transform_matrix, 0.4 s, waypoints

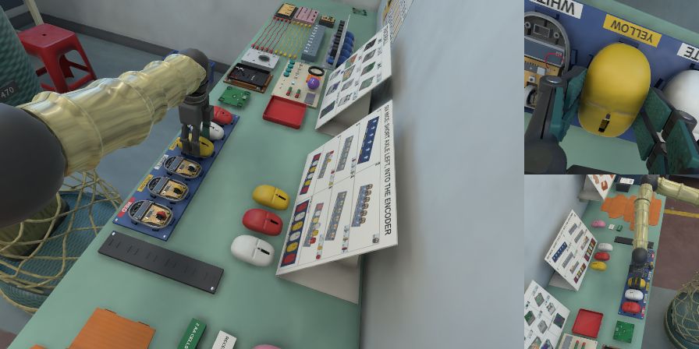R 564 174 46, 0 -1 -100, 0 100 -1, 62. Camera 837 -395 632, -7 66 -75, 96 25 13
matrix: -1.000 -0.001 -0.003 0.564 -0.001 1.000 -0.005 0.174 0.003 -0.005 -1.000 0.046; gripper: 0.062

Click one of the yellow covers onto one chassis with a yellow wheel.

matrix: -1.000 -0.001 -0.002 0.564 -0.001 1.000 -0.004 0.175 0.002 -0.004 -1.000 0.037; gripper: 0.052
